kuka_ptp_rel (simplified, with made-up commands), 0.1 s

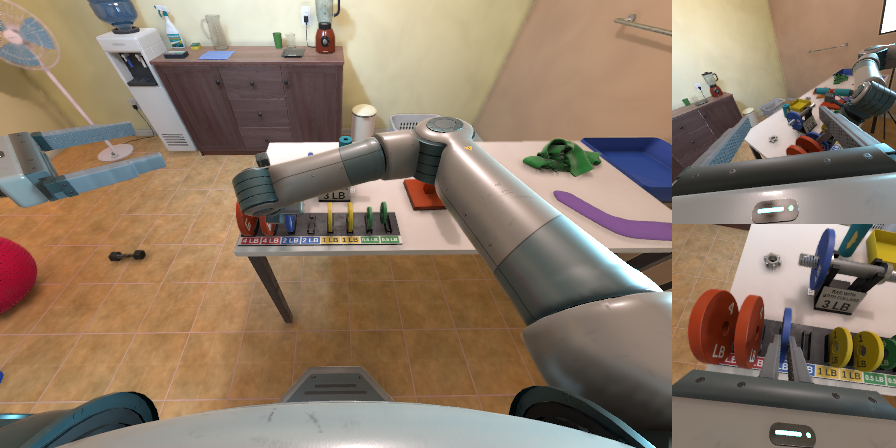R joints 87 -2 -96 106 -129 96 108, 576 137 94, 58 1 -82, 1 -100 0, 12. L joints -1 58 35 131 -79 56 -16, 510 358 349, 72 -67 -16, -69 -72 -6, 128. Torso joints 658. Base. Camera 131 2 573, 64 -1 -77, -1 -100 0

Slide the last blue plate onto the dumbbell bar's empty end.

R: PTP_REL {A1 1.43, A2 0.02, A3 0.84, A4 0.32, A5 1.56, A6 0.40, A7 -0.08}
R: GRIP(0.4)
L: PTP_REL {A1 0.31, A2 0.47, A3 0.12, A4 0.00, A5 0.19, A6 0.00, A7 0.49}
SET_torso({t1 -4.0})
